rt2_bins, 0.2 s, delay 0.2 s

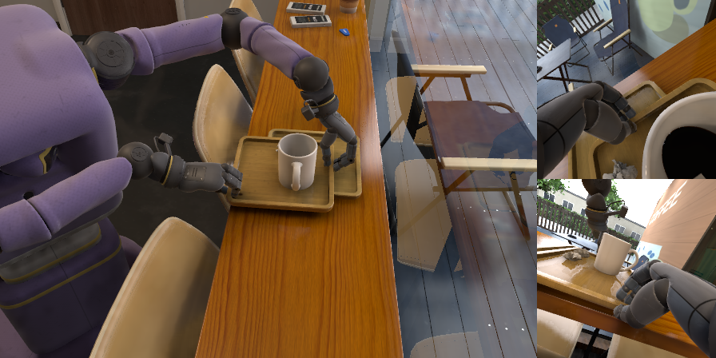R 471 337 37, 10 52 -85, 75 52 41, 9, tips 17 23 105, 26 47 106, 7 47 106. L 543 561 37, -1 -28 -96, -69 -69 21, 3, tips 17 -31 105, 26 -50 107, 7 -50 107. Camera 1066 -39 703, -58 46 -67, 63 78 0

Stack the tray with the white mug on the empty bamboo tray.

0 125 122 147 128 128 128 159 128 129 128 128 128 128 128 130 129 128 133 129 128 128 128 255 128 128 128 128 128 128 128 128 128
